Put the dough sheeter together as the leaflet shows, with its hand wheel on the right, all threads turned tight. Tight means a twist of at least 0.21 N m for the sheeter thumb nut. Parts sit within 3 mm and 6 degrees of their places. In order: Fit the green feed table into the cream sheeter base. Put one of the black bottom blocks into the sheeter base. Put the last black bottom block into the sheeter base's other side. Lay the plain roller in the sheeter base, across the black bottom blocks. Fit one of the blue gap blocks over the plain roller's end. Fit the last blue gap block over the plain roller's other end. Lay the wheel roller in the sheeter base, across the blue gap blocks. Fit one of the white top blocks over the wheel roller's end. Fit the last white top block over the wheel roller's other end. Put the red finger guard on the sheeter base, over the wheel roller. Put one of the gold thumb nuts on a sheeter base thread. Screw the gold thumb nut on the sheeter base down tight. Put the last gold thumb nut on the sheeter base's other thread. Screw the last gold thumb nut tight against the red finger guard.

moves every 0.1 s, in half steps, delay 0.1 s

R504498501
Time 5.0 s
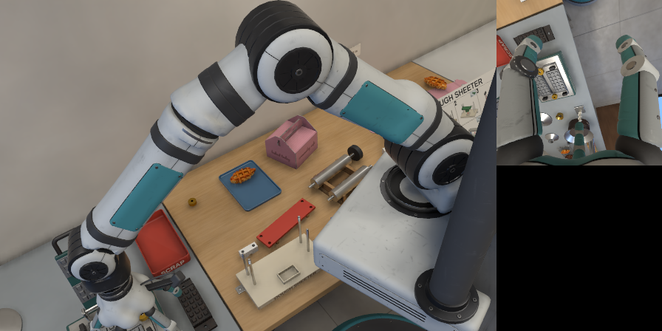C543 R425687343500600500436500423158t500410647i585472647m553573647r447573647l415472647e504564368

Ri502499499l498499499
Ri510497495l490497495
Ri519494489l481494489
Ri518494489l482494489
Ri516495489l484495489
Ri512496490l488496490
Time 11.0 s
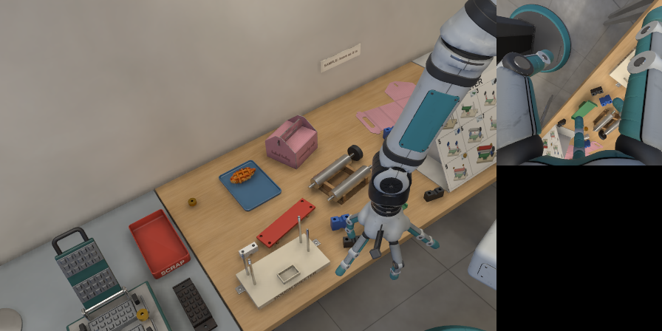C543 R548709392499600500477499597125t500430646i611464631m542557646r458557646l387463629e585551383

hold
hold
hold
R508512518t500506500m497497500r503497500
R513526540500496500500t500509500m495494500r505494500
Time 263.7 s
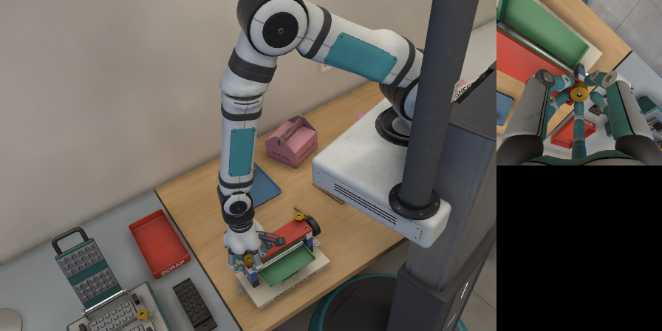C543 R470734409500600500409500459037t500474646i525492647m516522647r484521647l475492647e501575416

R502498500500394500500
R502498500500392500500
R502498500500392500500
R502498500500392500500
R502498500502392500500
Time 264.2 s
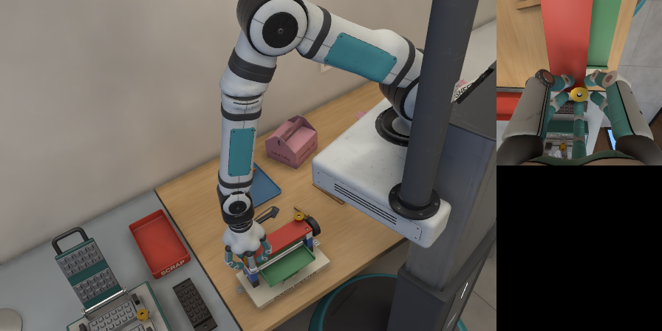C543 R470734409500600500485500401037t500474646i525492647m516522647r484521647l475492647e501575416

R502498500502392500500
R502498500500392500500
R502498500500392500500
R502498500500392500500
R502498500500392500500
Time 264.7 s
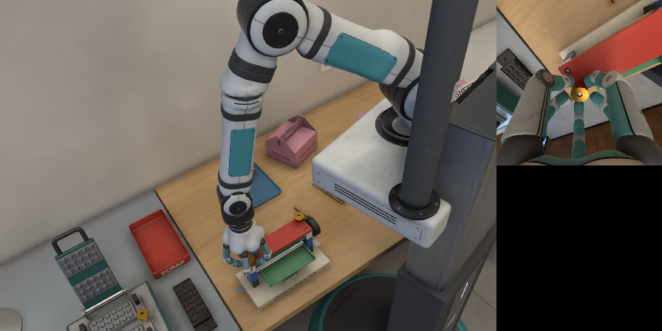C543 R470734409500600501575500434037t500474646i525492647m516522647r484521647l475492647e501575416

R502498500500392500500
R504498501500392500500
R504498501500414500500
R502498500500456500500
R502498500500486500500
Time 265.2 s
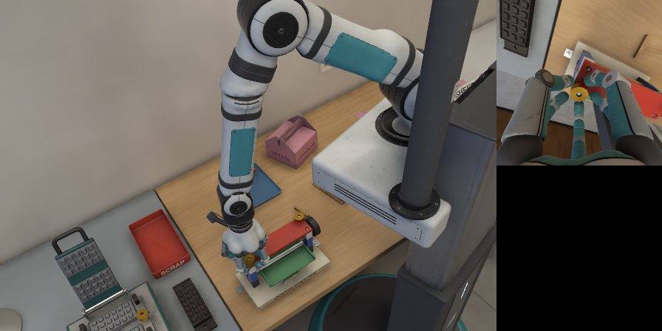C543 R470734409500600501600500508037t500474646i525492647m516522647r484521647l475492647e501575416

hold
hold
R502500500500502500500t500503500i496501500m498497500r503497500l504501500
R502500500500504500500t500506500i493502500m496495500r505495500l507502500
R502498500500506500500t500509500i490503500m494492500r506492500l510503500
